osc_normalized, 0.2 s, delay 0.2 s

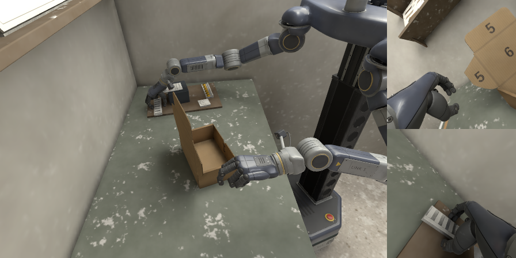R 683 -454 877, 0 -9 -100, 98 -21 1, 52, tips 15 11 124, 23 78 125, 7 78 125, -10 40 66, -21 39 60. L 612 251 1027, 62 -16 -77, -75 19 -64, 25, tips 15 -27 124, 23 -67 125, 7 -67 125, -10 -40 66, -21 -39 59. Base. Camera 800 626 1575, -21 -74 -64, -94 34 -9

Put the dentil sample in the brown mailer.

[0.000, 0.000, 0.000, 0.000, 0.000, 0.000, 0.35, 0.000, 0.000, 0.000, 0.000, -0.014, 0.000, 0.000, -0.019, 0.000, 0.000, 0.000, 0.000, 0.000, 0.000, 0.000, 0.000, 0.000, 0.000, 0.000, 0.000, 0.000, 0.47, 0.000, 0.000, 0.000, 0.000, 0.000, 0.000, 0.000, 0.000, 0.000, 0.000, 0.000, 0.000, 0.000, 0.000, 0.000, 0.000, 0.000, 0.000]
